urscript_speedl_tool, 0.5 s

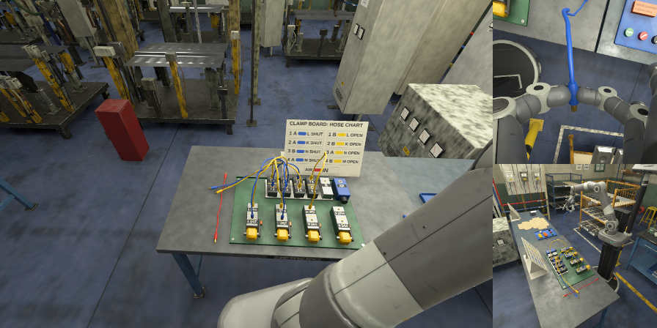R 702 490 269, 3 97 23, 99 -6 12, 5, tips 0 -17 157, 30 99 175, 0 11 160, -30 95 176. Base. Head -13 45. Camera 904, 0 71 70, 100 0 0

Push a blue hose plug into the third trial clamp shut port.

speedl(in_tool([0.049, -0.134, 0.026, -0.01, 0.05, -0.05]), a=5)
rq_move(255)
set_thumb([0.000, 0.000, 0.000])
set_index([0.000, 0.000, 0.000])
set_middle([0.000, 0.000, 0.000])
set_ring([0.000, 0.000, 0.000])
set_base([0.000, 0.000, 0.000])
set_head([0.00, 0.00])
